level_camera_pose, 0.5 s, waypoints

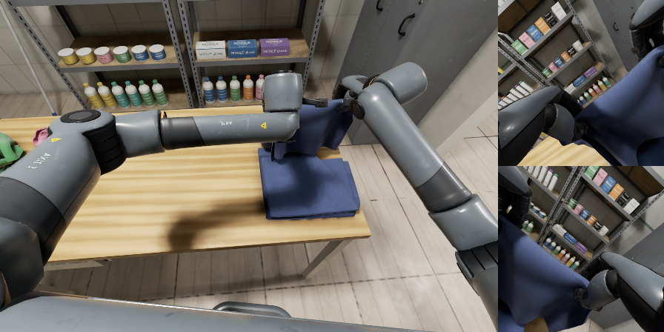R 267 466 536, -2 98 18, -13 -18 98, 3, tips 18 42 122, 25 61 125, 6 61 124, -13 56 121. L 79 467 519, 0 99 17, 4 17 -99, 3, tips 18 -43 121, 25 -62 124, 6 -62 124, -14 -58 122. Base. Head 5 55. Camera 1491, 0 82 57, 100 0 0
R567617384498598518487482598003t500500500i500500500m500500500r500500500 L520617380500599517504517401003t500500500i500500500m500500500r500500500 B500500500 E500500

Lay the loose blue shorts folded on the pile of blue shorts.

R568624372497595532488468594000t503523489i499482493m500492497r500499499 L520625368499595530504530405000t502479490i499516494m500508497
